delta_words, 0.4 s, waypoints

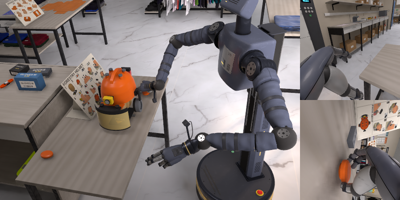R -129 1141 1713, 4 71 71, -98 -11 17, 45, tips 14 17 124, 24 82 125, 5 73 124, -10 40 62, -21 39 56. L -54 965 896, -63 74 25, 70 40 59, 88, tips 15 4 125, 24 -98 126, 7 -99 125, -10 -40 66, -21 -39 59. Base. Camera 1163, -5 58 81, 100 9 0

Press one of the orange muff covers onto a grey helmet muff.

R right 1 up 9 near 3 ccw 1 close 13t502503500i499492500m501501501r500500496l500501497 L right 0 open 1t500501500i500500500m500500500r500500500l500500499 B500500500
